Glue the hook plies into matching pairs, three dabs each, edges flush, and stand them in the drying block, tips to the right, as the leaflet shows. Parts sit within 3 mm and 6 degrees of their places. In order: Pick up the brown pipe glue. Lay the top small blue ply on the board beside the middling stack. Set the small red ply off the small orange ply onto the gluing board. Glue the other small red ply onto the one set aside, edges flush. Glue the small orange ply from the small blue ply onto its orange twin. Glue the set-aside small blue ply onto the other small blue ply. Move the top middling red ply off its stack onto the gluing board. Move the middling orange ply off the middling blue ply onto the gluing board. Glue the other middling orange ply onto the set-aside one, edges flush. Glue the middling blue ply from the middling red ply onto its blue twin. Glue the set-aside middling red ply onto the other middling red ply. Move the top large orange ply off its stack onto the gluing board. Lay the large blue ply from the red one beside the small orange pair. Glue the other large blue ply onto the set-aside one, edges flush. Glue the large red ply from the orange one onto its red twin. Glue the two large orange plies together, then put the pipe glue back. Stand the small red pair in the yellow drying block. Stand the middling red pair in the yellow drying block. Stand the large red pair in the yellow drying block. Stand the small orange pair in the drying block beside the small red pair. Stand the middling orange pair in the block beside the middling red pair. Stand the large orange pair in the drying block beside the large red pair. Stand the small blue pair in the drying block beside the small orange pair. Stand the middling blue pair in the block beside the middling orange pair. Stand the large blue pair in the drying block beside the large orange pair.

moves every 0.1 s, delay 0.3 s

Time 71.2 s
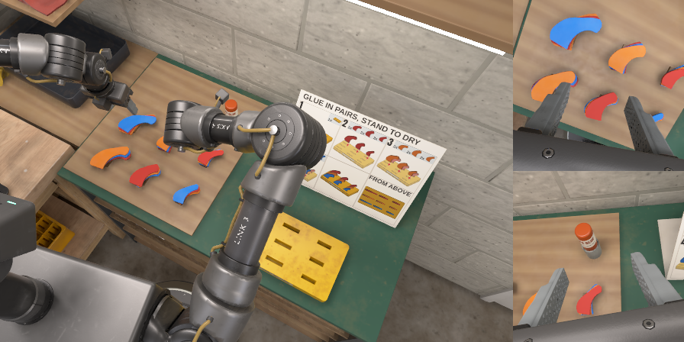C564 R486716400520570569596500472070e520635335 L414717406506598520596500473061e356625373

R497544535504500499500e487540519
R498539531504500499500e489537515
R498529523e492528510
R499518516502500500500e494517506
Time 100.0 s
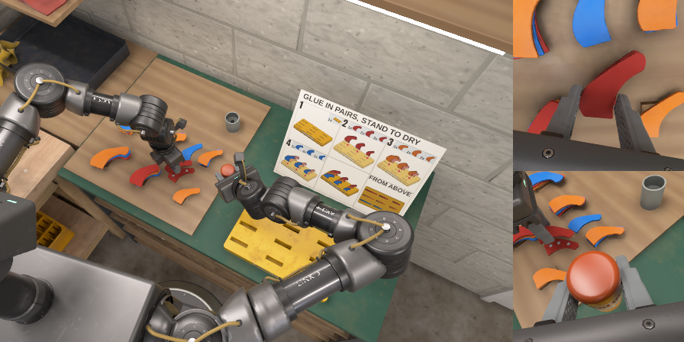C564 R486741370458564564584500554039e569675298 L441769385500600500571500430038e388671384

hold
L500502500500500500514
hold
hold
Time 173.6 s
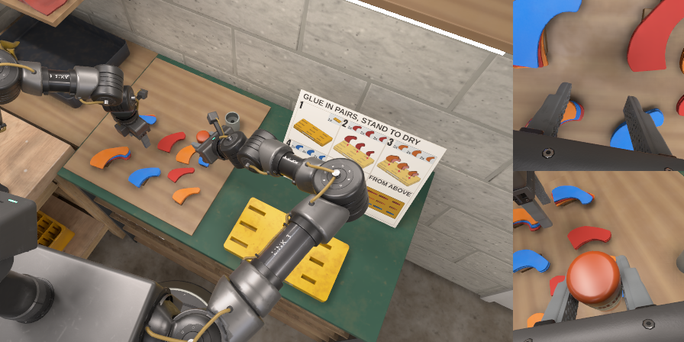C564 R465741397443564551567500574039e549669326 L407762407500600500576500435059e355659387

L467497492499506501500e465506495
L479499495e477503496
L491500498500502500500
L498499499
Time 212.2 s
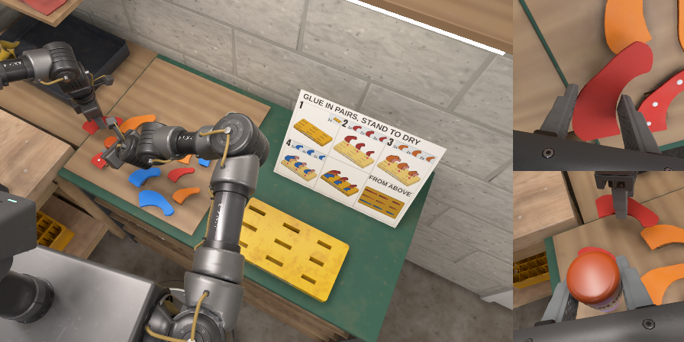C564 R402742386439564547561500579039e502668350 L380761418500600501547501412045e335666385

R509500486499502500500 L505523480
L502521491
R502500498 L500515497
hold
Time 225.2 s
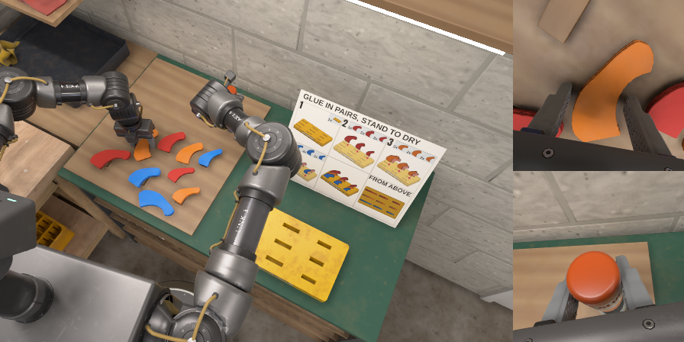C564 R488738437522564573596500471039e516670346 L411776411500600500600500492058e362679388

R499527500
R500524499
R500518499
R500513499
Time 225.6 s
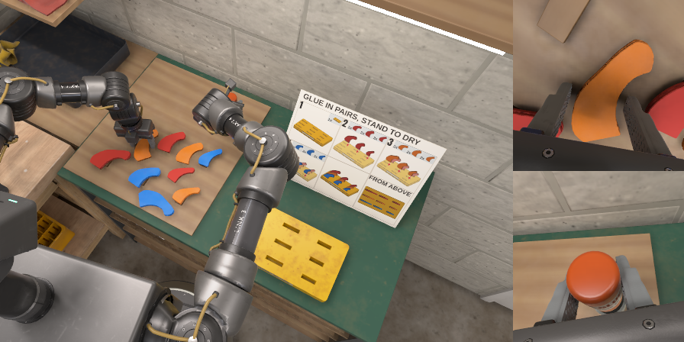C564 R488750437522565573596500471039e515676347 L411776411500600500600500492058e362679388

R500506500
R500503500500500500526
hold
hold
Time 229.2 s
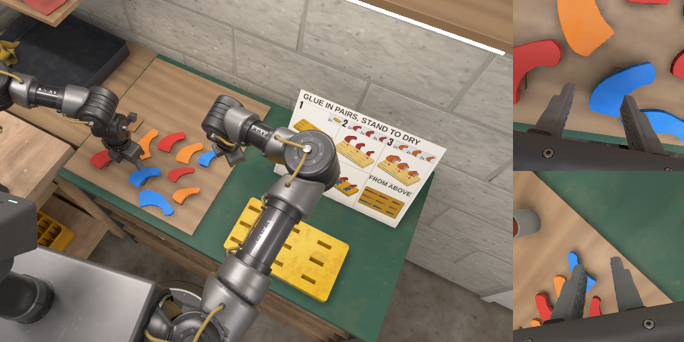C564 R489747387500597524542522412028e535661335 L410763387500600500587500450051e355669388

R500500500500500500500
hold
B500500495
B500500482
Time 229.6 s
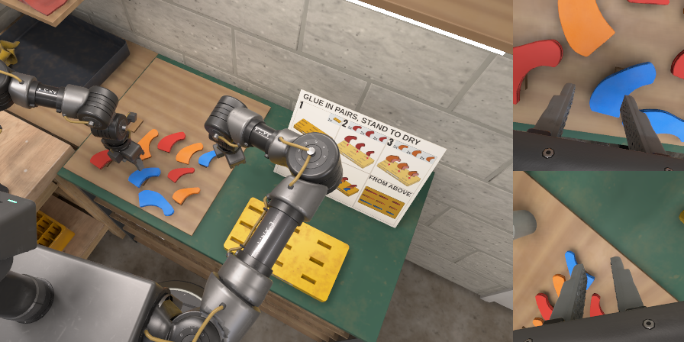C564 R489747386499597523540522411028e536661335 L410763387500600500587500450051e355669388

R501499499 B500500463
L503499499 B500500448
R504500498 B500500439
B500500441
B500500449
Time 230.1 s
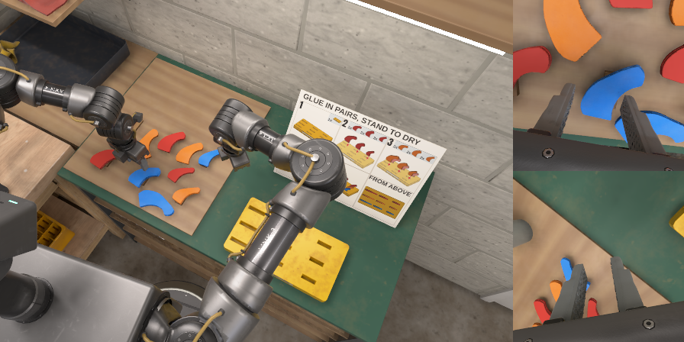C564 R497747381501597523534521408028e542661324 L419763387500600500583500444051e368669393

B500500464
B500500483
R497500502 L498500501
L498501501
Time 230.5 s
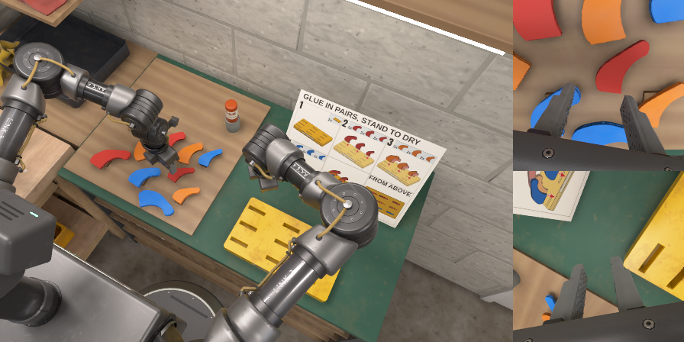C564 R517747365504597523519522404028e551661304 L441763384500600500573500432051e389669399

hold
hold
hold
L500509499
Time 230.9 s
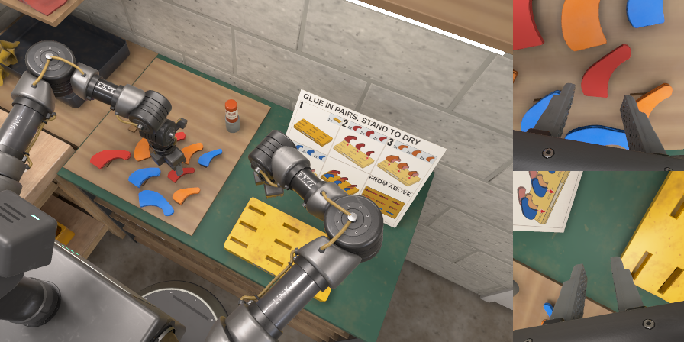C564 R518747364505597523517522404028e551661303 L442763384500600500572500431051e389669399

L499519500
L498527500
L499527501
L499523500
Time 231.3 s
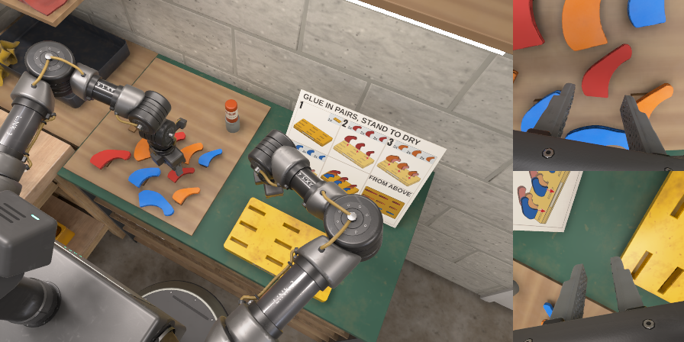C564 R518747364505597523517522404028e551661303 L442765384500600500572500431051e389672399

L500515499
L499507499501499500500
L500502500
hold
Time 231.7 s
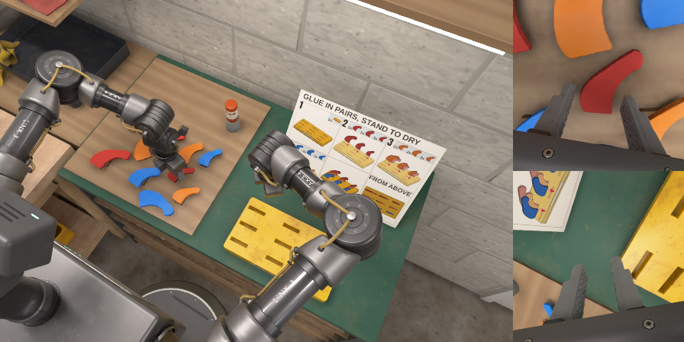C564 R518747364505597523517522404028e551661303 L442775384500600500572500431051e390678399

hold
L500500500500500500484
hold
hold
hold
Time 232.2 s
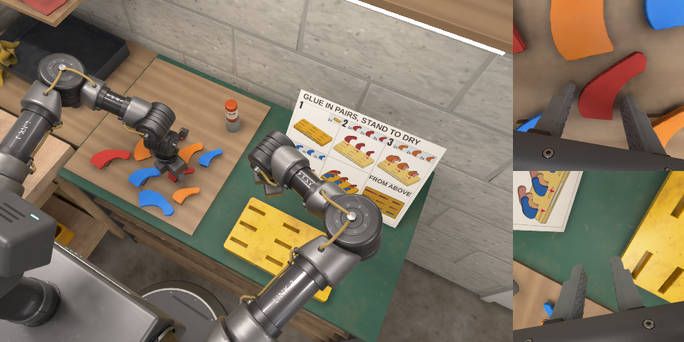C564 R518747364505597523517522404028e551661303 L442776384500600500573500431051e390679399

hold
hold
R499499500499502501500 L500490500500500500495
R497498500497505503500 L500480500
R496495501494509505500 L502470499501501499500
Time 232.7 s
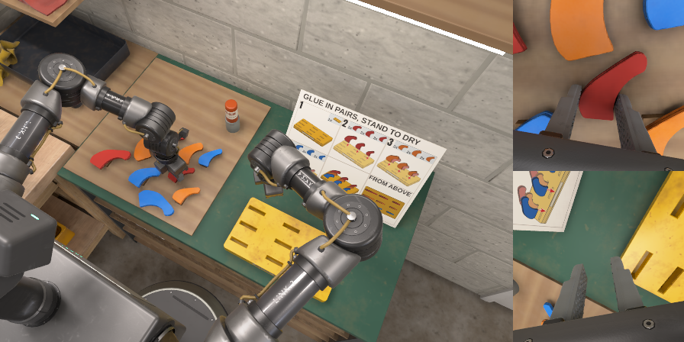C564 R518747364505597523517522404028e551661303 L442776384500600500573500431039e390679399

R494494501491512507500e490492509 L505467498502502498500
R493493502490514508500e487489511 L513471497505505495500
R494493503490514509500e488491510 L520479496507507493500
R493493503490515509500e488494510 L528484494510509490500
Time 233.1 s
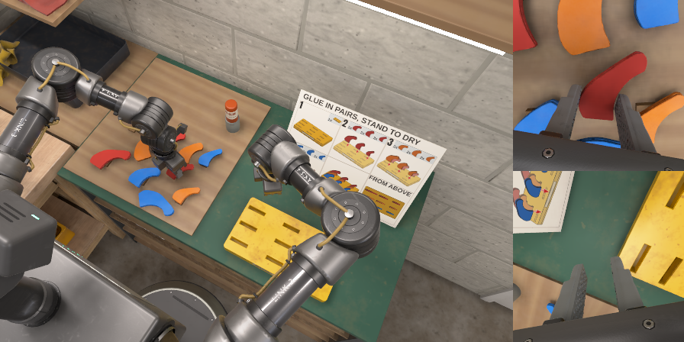C564 R517746365501599515506515401028e548660306 L443766384501600502572500430039e389672399

R494493502490515509500e487492510 L532485493512510489500
R493492502490515509500e487493510 L533485492513511488500
R492491503489515509500e487495510 L533484492513512487500
R492492502489515509500e487496510 L533484492513511487500
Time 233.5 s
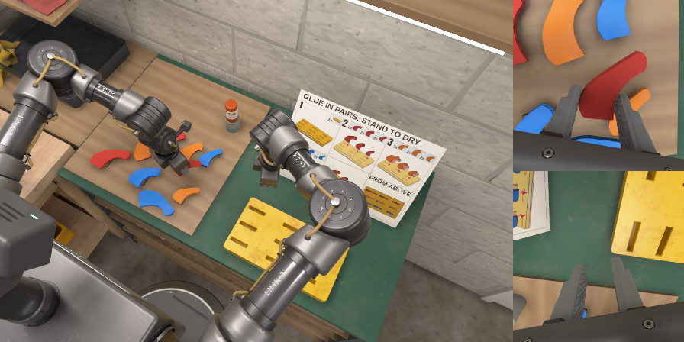C564 R514743365491600502485501401028e543657310 L452759382514598514563502423039e393667398

R492492503490515509500 L533484492513511488500
R493492503490514509500 L533484492513511488500
R493492503490514509500e487500510 L533484491513511488500e516496493
R492492503489515509500e487500510 L533483491513511487500
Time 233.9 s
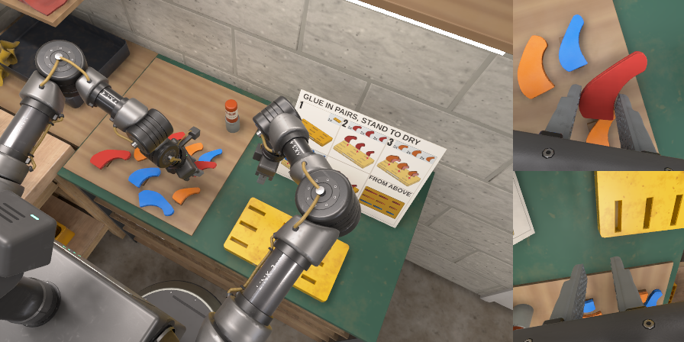C564 R511739367476597490463481409028e538655313 L467752379535589529550508414039e400665395

R492491504490515509500e487501510 L532483491512511488500
R492492504490515509500e489504509 L528485492511510489500
R492492504490515509500e489503508 L523488493509508491500
R493492504490515509500 L516491495507506494500
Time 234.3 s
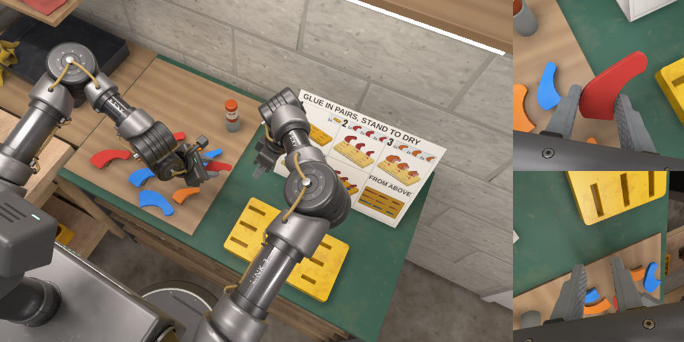C564 R508736368463592483451466420028e533655317 L479746376551578536540515410039e406664393

R492491504490515509500 L511494497505504496500
R492491505489515509500e493505506 L506497498
R492491505489514509500e493505506
R493491504491513508500
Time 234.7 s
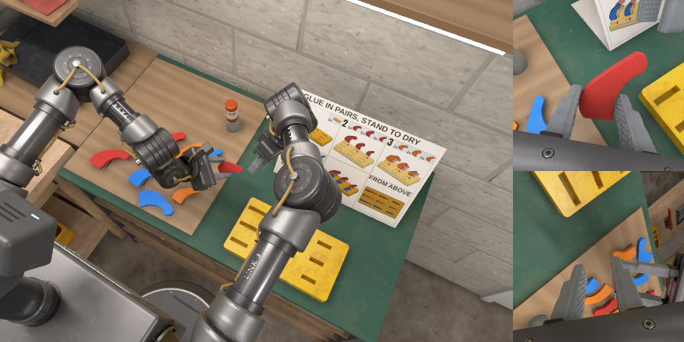C564 R505733370449584480441449437028e530657320 L486742374561569539533522408038e409665392

R494493503492512507500
R496495502494509505500
R497497502496505504500
hold
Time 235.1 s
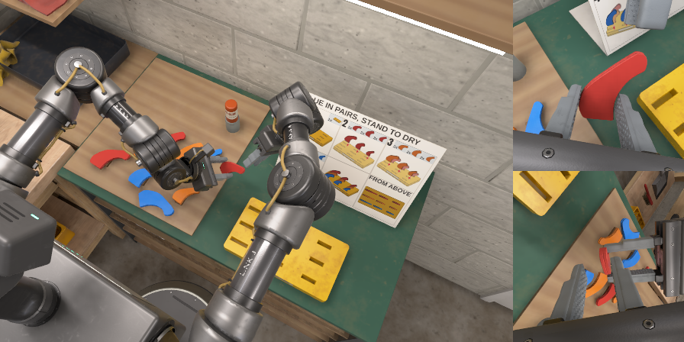C564 R502730371437575480437435456028e528660322 L487742374562568539533522408038e409665392

R499499500
hold
hold
hold
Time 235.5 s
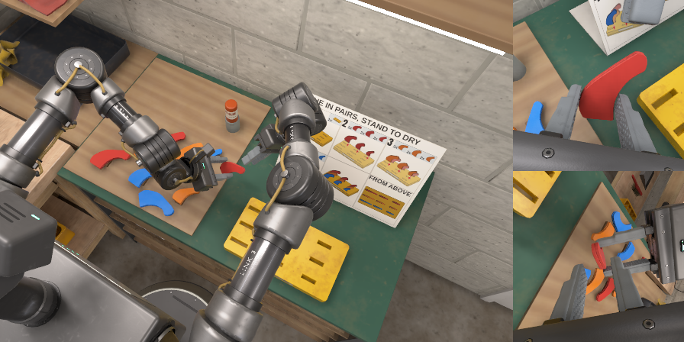C564 R502729372433572480438432462028e528661322 L487742374562568539533522408038e409665392

R500500500500501500500
R499501500
R495506498500500500500
R490511496e509507495
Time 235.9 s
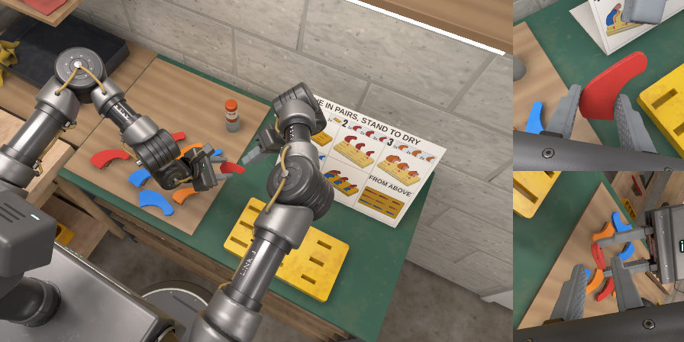C564 R502729372433572481438432462028e528661322 L487742374562568539533522408038e409665392

R485517495e514511492
R483519495e514515493
R484517495e510515495
R489511497e506511497
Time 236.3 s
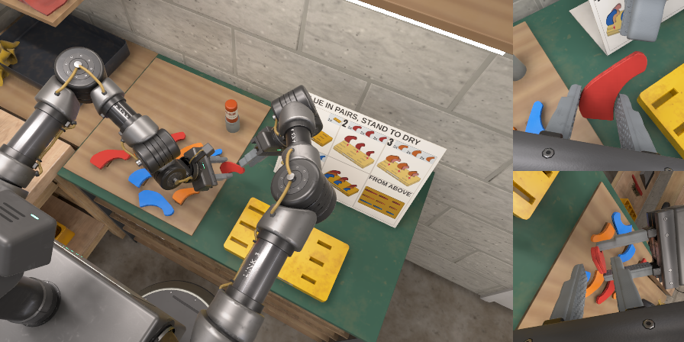C564 R498733371433572480438432462028e531663321 L487742374562568539533522408038e409665392

R494506498e503506497
Re501503498
hold
R500499500500500500480
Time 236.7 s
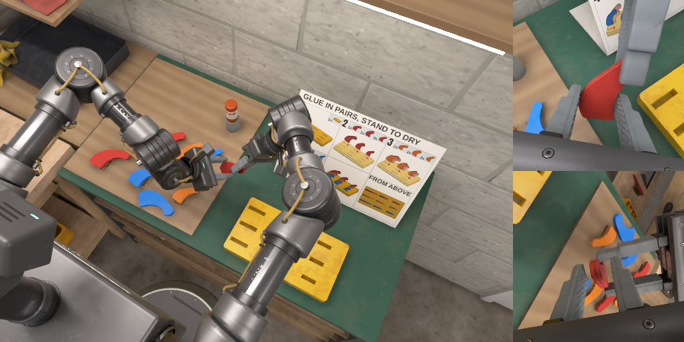C564 R493738369433572480438432462028e534668319 L487742374562568539533522408038e409666392

hold
hold
hold
hold
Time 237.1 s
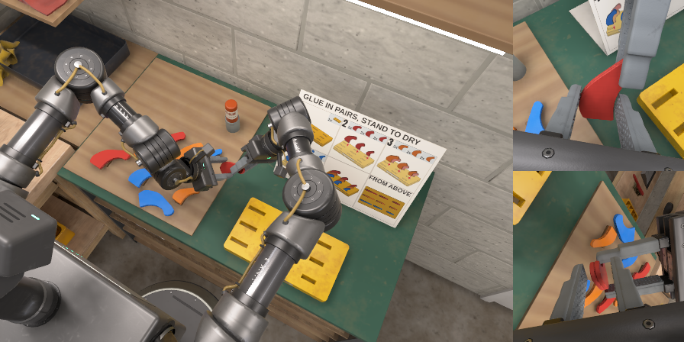C564 R493738369433572481438432462009e534668319 L487742374562568539533522408039e409665392

hold
L500500500500500499517
hold
hold
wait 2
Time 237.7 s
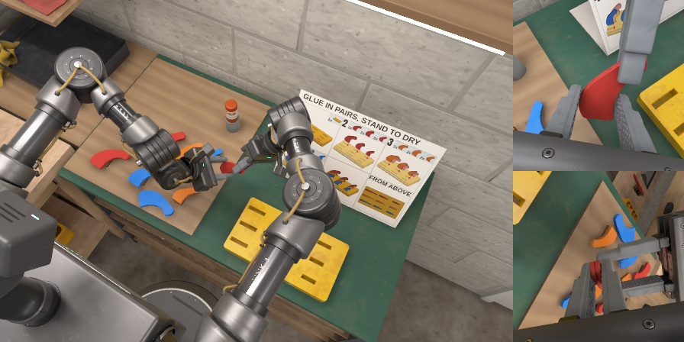C564 R493738369433572481438432462009e534668319 L487742374562568539533522408038e409666392

hold
L497497498
L491491495
L485487494499499501504
L481488497498498502500
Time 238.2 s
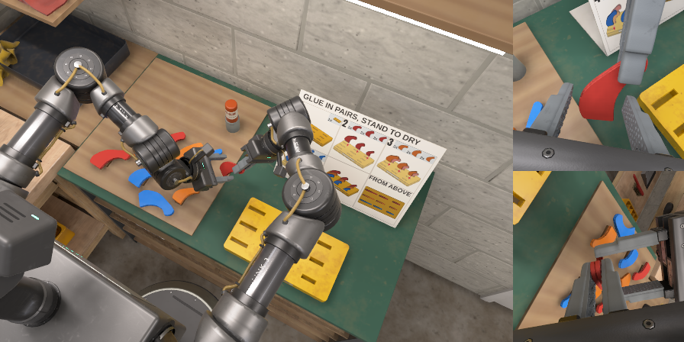C564 R493738369433572480438432462009e534668319 L487742374562568539533522408055e409666392

R503500497500499500500 L478495504495495504500
R508501494501498498500 L476504514492492506500
R516503489503496496500 L473511523490489508500
R525504482505494493500 L471515527489488509500
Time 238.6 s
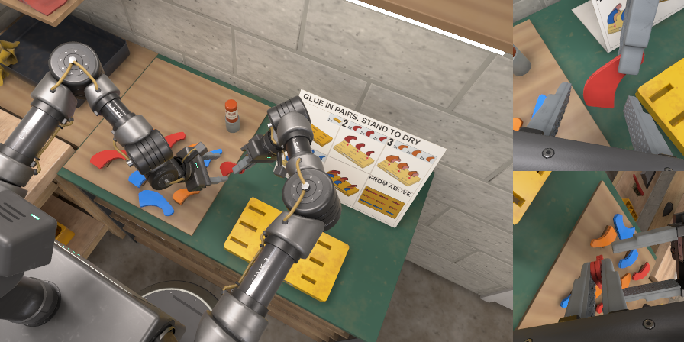C564 R493738369433572480438432462009e534668319 L481738372561570538534521408059e407660392

R536505475506492490500 L469517528488487509500
R544505469508490488500 L469516528488487509500e470503510
R549506466509488487500e527478470 L468516528488487510500e472502508
R551506465509487486500 L468516528488487510500e474503507
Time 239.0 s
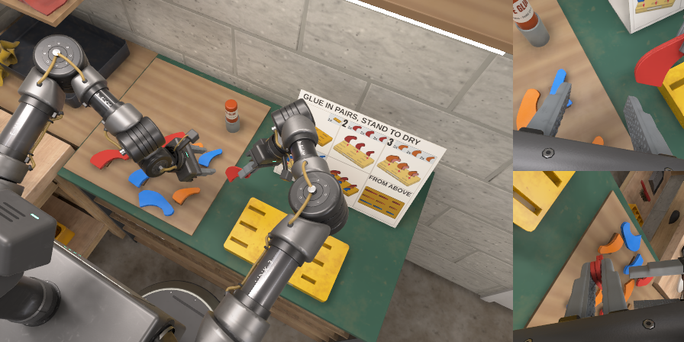C564 R501739364439577480436438455009e541665314 L470742381547581536546512412059e396661396

R550505465508488486500 L469516527488487509500e477507506
R550505465508488486500 L468516527488486509500e479506505
R550505466509488486500 L468516527488487509500
R551506466509488486500 L468515527487487510500
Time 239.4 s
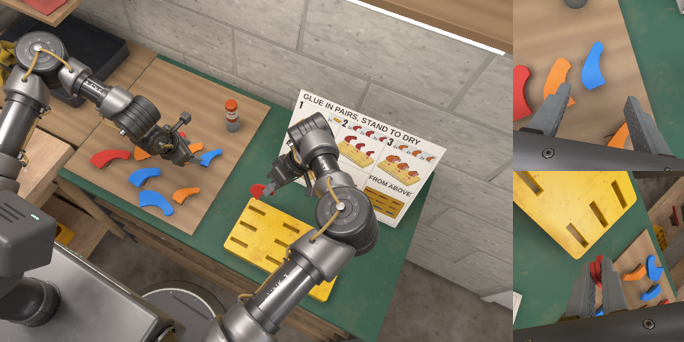C564 R520742351457589482435456438009e552657301 L457749392531591528560505420059e385662399

R551505466509488486500 L469515527488487510500
R550505466508488486500 L470514526488487509500
R546505469508489487500 L473513523489488508500
R540504474507490489500e516503463 L477511519491490507500
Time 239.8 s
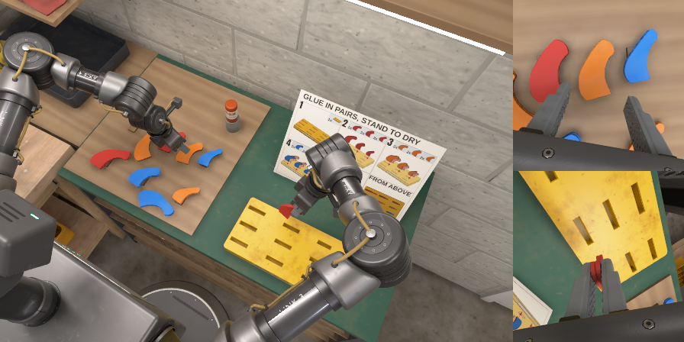C564 R540744338477597488440476424009e561652286 L444755403515598516573500432059e378665400

R533507478506492491500 L483508515494493505500
R524514484504494493500 L488505510496495504500
R516519489502496495500 L493503506
R508519496 L497502503499499501500
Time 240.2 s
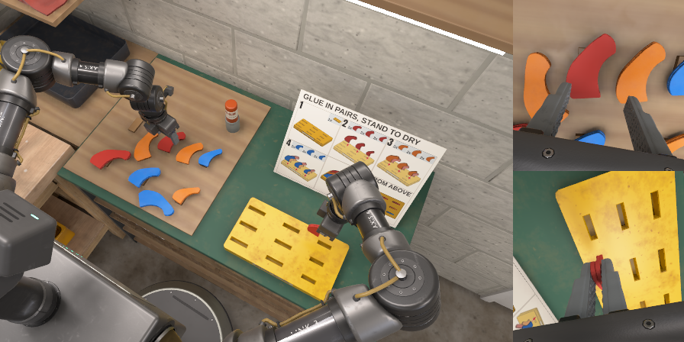C564 R558746326494600497450495414009e568652271 L434760411503600503583499444059e376668401

R502514499e503512499
L500500500
hold
hold
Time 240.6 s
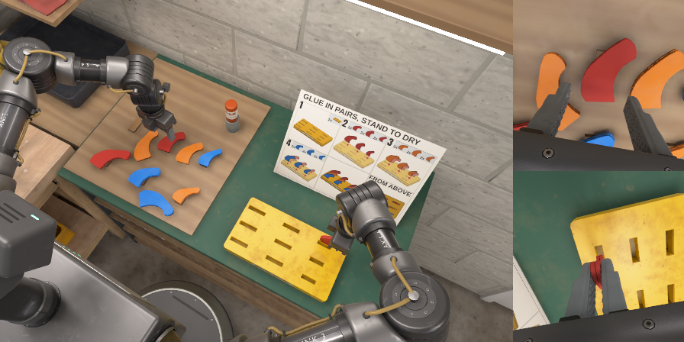C564 R564753323500600500454500411009e570657268 L432761413500600500585500447059e377669401

hold
hold
R500505501 L500509501
R500511500 L501519501
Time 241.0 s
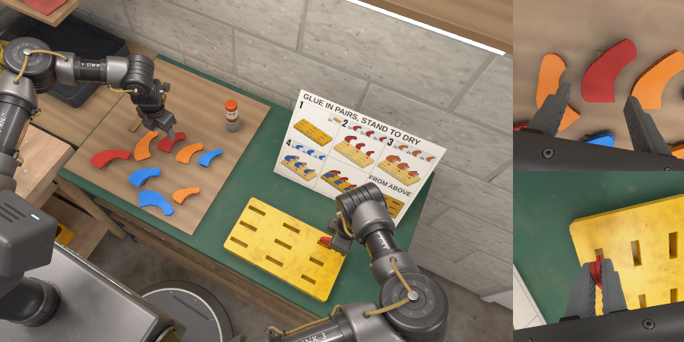C564 R564754323500600500454500411009e570658268 L432761413500600500585500447059e377669401

R500515500 L501527500
R500515500 L502528500
R500515501 L501523500
R501515501 L500515500
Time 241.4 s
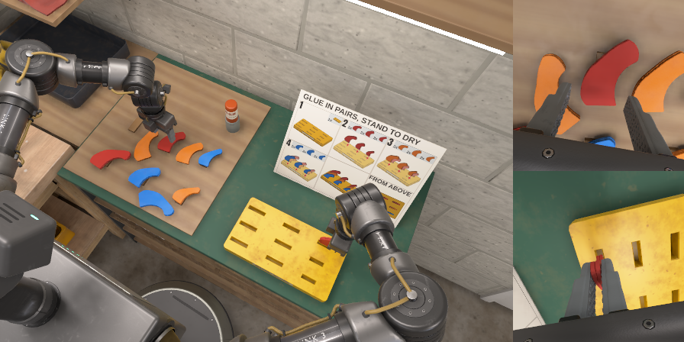C564 R564756323500600500454500411009e570660269 L432766414500600500585500447059e378673401

R501513500e502513500
R501509500e503514497 Le501498500
hold
hold
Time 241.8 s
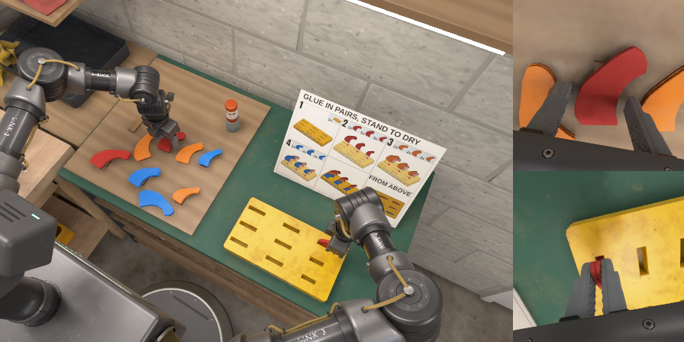C564 R564763323500600499454499411009e570664270 L432774414500600500585500447059e379677401

R500501500
R500501500500500499519 L500501500500500500483
hold
hold
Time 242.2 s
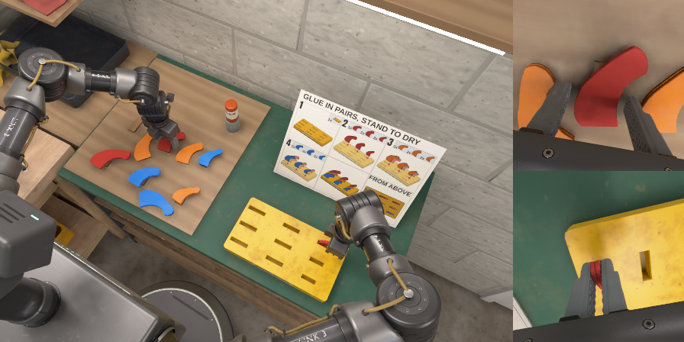C564 R564764323500600500454500411009e571666270 L432774413500600500585500447059e379676401

hold
hold
hold
L499500500500500500495
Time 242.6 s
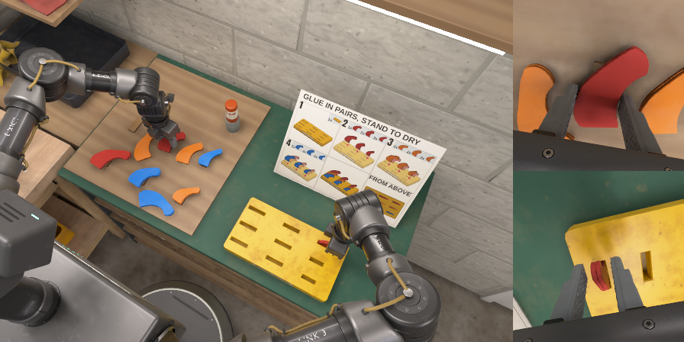C564 R564764323501600500454500411028e571666270 L432774413500600500585500447046e379676401

R500499500 L500498500
R500492500 L500490500
R499482500 L501480500
R498468501500501501500 L503473497501502499500
R495460503499502502500 L507471494503504498500
R489462508498503504500 L515476488506507496500
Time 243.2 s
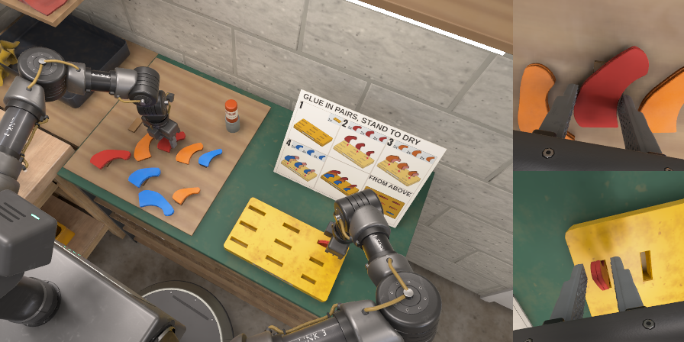C564 R564762323500600500454500411028e571665269 L432772413500600500585500447046e379674401

R481470514496505506500 L524482483509510494500
R473480522494507508500e487487530 L530487479511512493500
R465486528493509511500e481485540 L534488477512514492500
R459488533492511513500e478489544 L535487476512515491500
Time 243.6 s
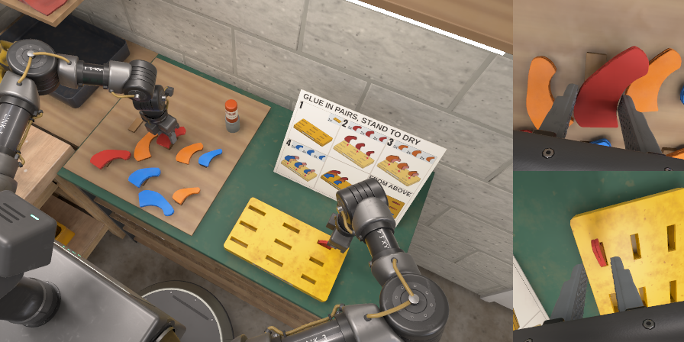C564 R561748325497600498451497413028e569658271 L436762410504600506581500441046e378668401

R457487534491512513500e477496543 L534487476512515490500
R456487534491512513500e474497544 L534485475512514490500
R455487535491512514500e473499541 L535486474512515491500
R457487535492512514500e473503539 L535485474512515491500
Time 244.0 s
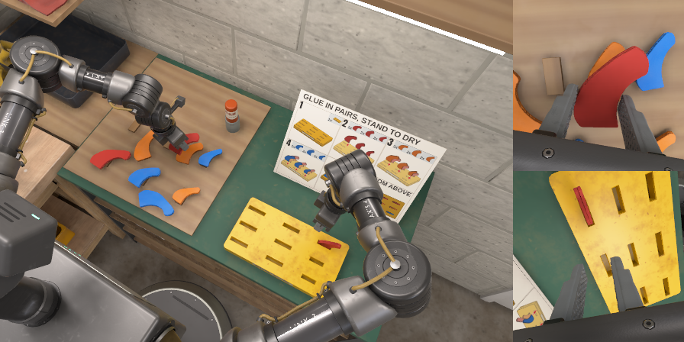C564 R547742336481598490442481421028e561653287 L450757402518596520568503427046e384666400

R457487535492512514500e472506537 L535486474513514491500
R457486535492512513500e469504536 L535485474513514491500
R457486535492512513500e467506535 L535486473513515491500
R458486533492511513500 L534485474512515491500
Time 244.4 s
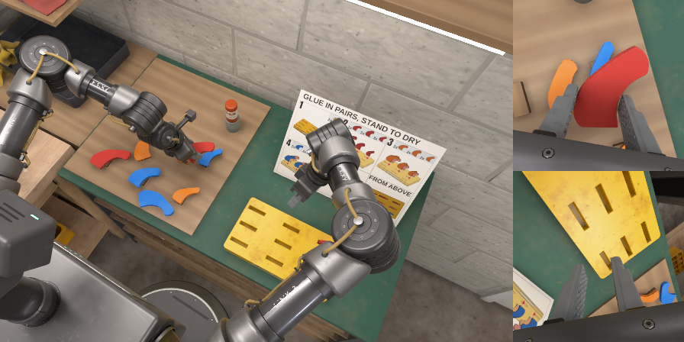C564 R530737350462591483435460435028e549654303 L464751392534589531553509416046e393664398

R462488531493510512500 L532486475512514491500
R468489527494509510500 L529487477510512492500e521499491
R475492522495507508500 L525489480509510493500
R482494514497505506500 L518492486506507495500
